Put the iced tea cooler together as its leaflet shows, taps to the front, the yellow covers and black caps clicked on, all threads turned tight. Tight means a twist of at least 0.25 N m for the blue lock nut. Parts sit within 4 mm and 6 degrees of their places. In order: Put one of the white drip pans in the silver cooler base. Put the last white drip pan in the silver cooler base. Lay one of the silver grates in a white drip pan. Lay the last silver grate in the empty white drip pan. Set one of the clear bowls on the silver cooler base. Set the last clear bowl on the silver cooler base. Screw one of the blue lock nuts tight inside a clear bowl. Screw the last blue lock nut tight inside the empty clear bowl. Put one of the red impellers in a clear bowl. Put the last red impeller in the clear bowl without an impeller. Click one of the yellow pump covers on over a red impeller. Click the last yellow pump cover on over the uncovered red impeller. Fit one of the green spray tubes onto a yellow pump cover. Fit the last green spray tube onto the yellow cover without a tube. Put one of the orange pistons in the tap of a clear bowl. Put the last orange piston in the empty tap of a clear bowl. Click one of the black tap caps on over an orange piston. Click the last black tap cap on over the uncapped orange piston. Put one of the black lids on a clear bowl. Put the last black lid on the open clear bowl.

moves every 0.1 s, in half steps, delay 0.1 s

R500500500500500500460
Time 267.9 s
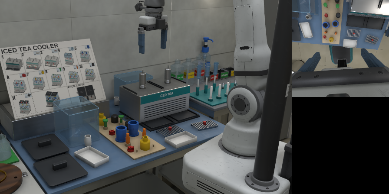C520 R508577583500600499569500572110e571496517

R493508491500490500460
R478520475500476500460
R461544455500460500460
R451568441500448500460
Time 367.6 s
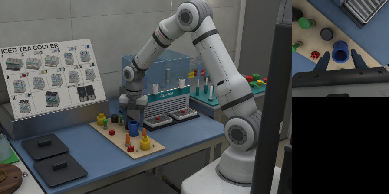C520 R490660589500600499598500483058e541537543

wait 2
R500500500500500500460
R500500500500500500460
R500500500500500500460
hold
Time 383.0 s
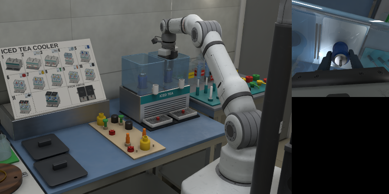C520 R530626668501600499568500573044e558558580

R499498494504618499500
R499498494504618497500
R499498492502620498500
R497498492502620498500
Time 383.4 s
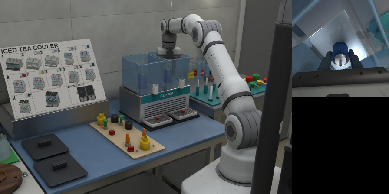C520 R530626668501600499600499501044e559558580

R497498492502618498500
R497498492502618498500
R495498493502618500500
R495498493502620500500
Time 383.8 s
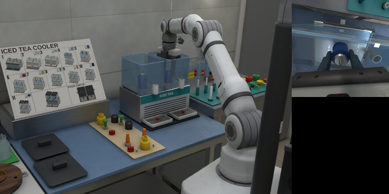C520 R530626668501600499569499427044e559558580

R495498495502618500500
R493498495504618499500
R493498495504618499500
R493498497504620499500
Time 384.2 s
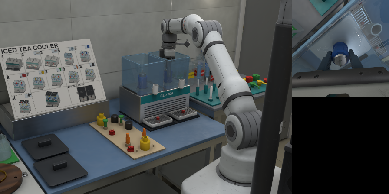C520 R530626667501600499494499400044e559558580

R493498497506620499500
R494498499506618499500
R494498499506590497500
R496498499504546497500
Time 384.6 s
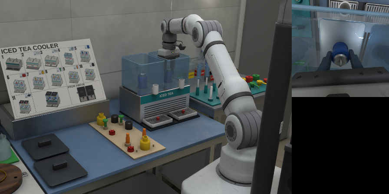C520 R530627667500600498424499435044e559558580

hold
hold
R500500498500500500500
hold
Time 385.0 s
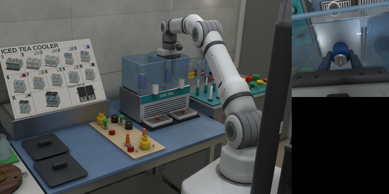C520 R530627667500600498417499445044e559558580

hold
hold
R500500500500500500500
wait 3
R500500500500500500510
hold
hold
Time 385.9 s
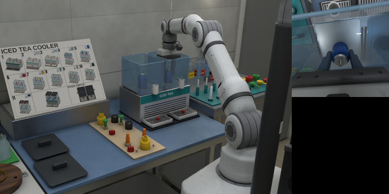C520 R530627667500600498416499445044e559558580

hold
R500498500500498500500
R500498500504466497500
R498498498504422497500
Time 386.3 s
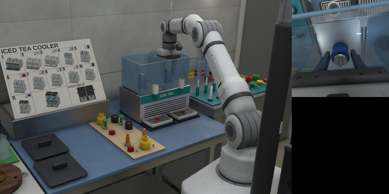C520 R530627667500600498417499445054e559558580

R496498499500392498500
R498498500498384498500
R500500502498382500500
R500498498498382500500
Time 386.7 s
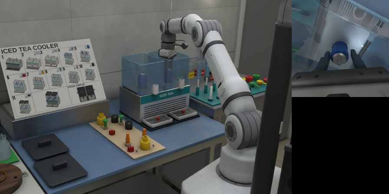C520 R530627667502600500466500406054e558558579

R500498500498382500500
R500500500498382498500
R500500500498382498500
R500500498498382498500
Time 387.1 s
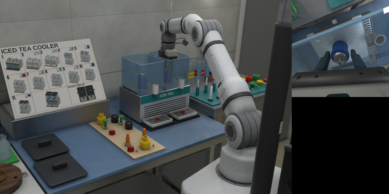C520 R530626667501600500545499411054e558557579

R500500500498382500500
R500500500498382500500
R502498500498382498500
R500500500498382498500
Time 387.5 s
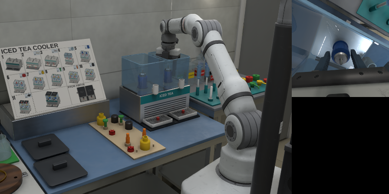C520 R530626667501600500596499471054e558557579

R500500500498382498500
R500500500498382500500
R500498498498382500500
R500498500498382498500
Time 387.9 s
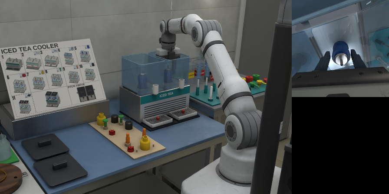C520 R530627667502600500587499550054e558557579

R502500500498382498500
R500500500498382498500
R502500500498382500500
R500500500498382500500
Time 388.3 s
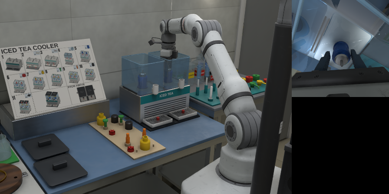C520 R530626667502600500524500597054e558558579

R500500500498382500500
R500498500498382498500
R500498500498382498500
R500500500498382498500
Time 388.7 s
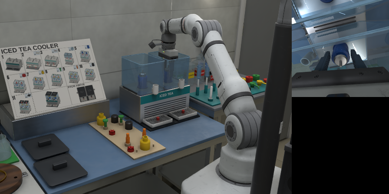C520 R530626667501600500446501584054e558558579

R500500498498382500500
R500500498498384500460
R500500500498412500460
R500500500500454500460
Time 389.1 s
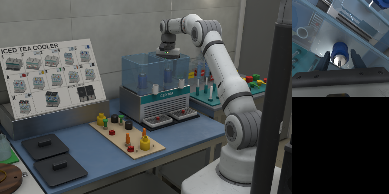C520 R530626667502600500402502518054e558558579

R500500500500516500460
R498500498502572502490
R498500498502608502490
R498500498502620500490
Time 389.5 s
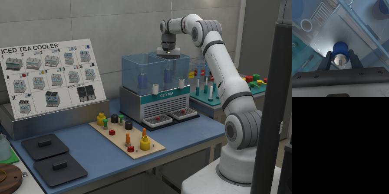C520 R530626667502600500402502519045e558557579

R498500498502622500500
R500500498502622502500
R500500498504622501500
R500500498502622500500
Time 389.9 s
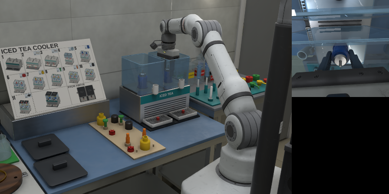C520 R530627667502600499446501584045e558558579

R500500498502622500500
R500500498504622501500
R499500496504622499500
R499500496504622499500
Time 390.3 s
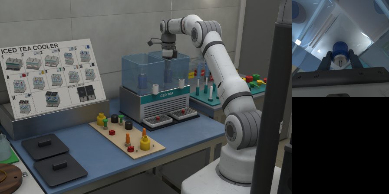C520 R530627668501600499525501597045e558558580

R499500496504620499500
R499500494504620499500
R499500494504622499500
R499500494504622497500
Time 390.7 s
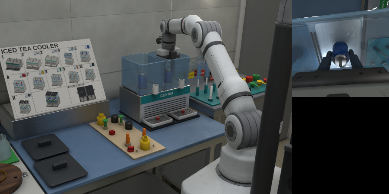C520 R530627668501600499587500549045e558559580

R499500494504622497500
R497500494504622497500
R497500492502622498500
R497500492502622498500
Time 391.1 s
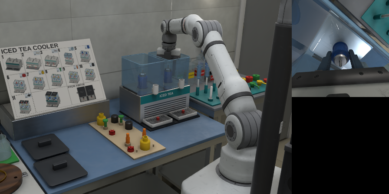C520 R530627668501600500595499469045e559558580

R495500495502620500500
R495500495502620500500
R495500495502622502500
R495500495502622502500
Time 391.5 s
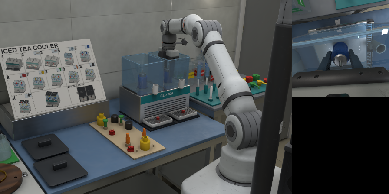C520 R530627668502600500543499410044e558558579

R495500495502622502500
R495500497504622501500
R495500497504622501500
R495500497506620501500
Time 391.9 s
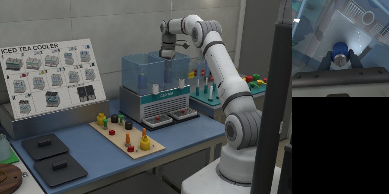C520 R530627667502600499463499407044e558558580

R496500499504588499500
R496498499504544499500
hold
hold
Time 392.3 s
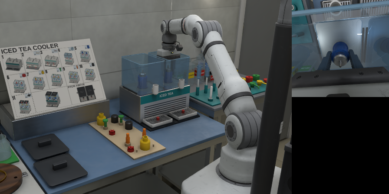C520 R530627667501600499418500443044e558558580

R500498498500500500500
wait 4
R500498500500500500500
hold
hold
hold
R500498500500500500510
hold
hold
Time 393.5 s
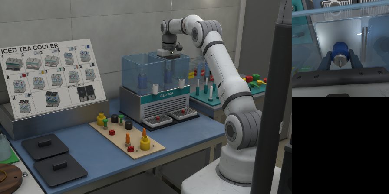C520 R530627667501600499418500443044e559558580

hold
hold
hold
R500500498502486500500
R498500498502448498500
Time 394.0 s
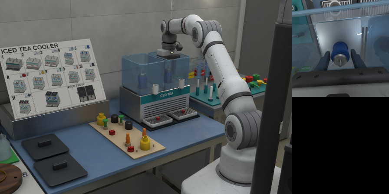C520 R530627667501600499418500443054e559558580

R496500499500410498500
R498500500500390498500
R500500500498386500500
R500498498498386500500
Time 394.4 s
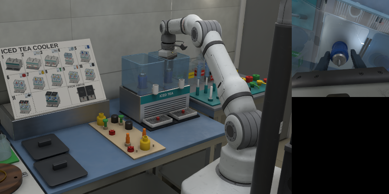C520 R530627667502600500456501410054e558558579

R500498500498388500500
R500500500498388500500
R500498500498386498500
R500500500498386498500
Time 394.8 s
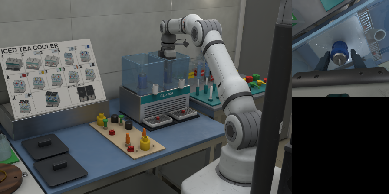C520 R530627667501600500532500405054e558557579

R500500500498386498500
R502500500498388500500
R500498500498402500460
R500500500498438500460
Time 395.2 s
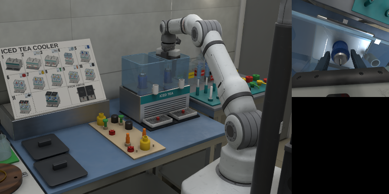C520 R530627667502600500590498456054e558557579

R500500500500490500460
R500500500502552500460
R498500500502596500490
R498500500502618500490
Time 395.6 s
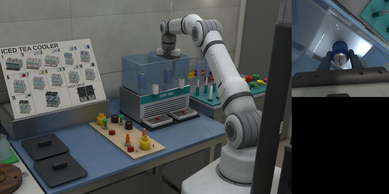C520 R530627667501600500595499468045e558557579

R500500500502622500490
R500500498504620499500
R500500498504620499500
R500500498504620499500
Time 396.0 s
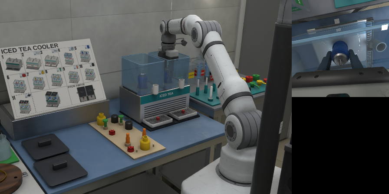C520 R530627667502600499542498409044e558558580

R500500498504612501500
R501500496504592499500
R501500496504568499500
R501500496504548499500
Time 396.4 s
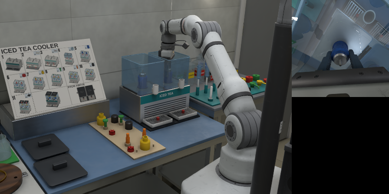C520 R530627668501600498468499405044e558559580

R501500496504534499500
R501498496504526499500
R501498494504518499500
R501498494504510497500
